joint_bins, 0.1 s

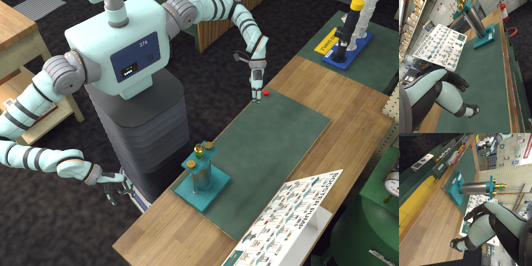R joints -4 71 0 130 85 -53 -36, 397 -307 164, 55 -15 -82, 27 96 0, 32, tips 13 8 105, 13 70 106, 5 37 62. L joints -8 66 5 128 92 -72 13, 350 328 133, 0 -1 -100, -80 60 0, 42, tips 12 -11 104, 17 -66 105, 3 -66 105. Torso joints 301. Base. Camera 949 -385 1144, -48 35 -80, 64 76 -5

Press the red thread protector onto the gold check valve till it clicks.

128 128 128 128 128 128 128 101 128 128 128 128 128 128 128 128 128 117 123 135 126 120 132 130 134 128 128 128 128 128 128 128 128 128 128 128 128 128
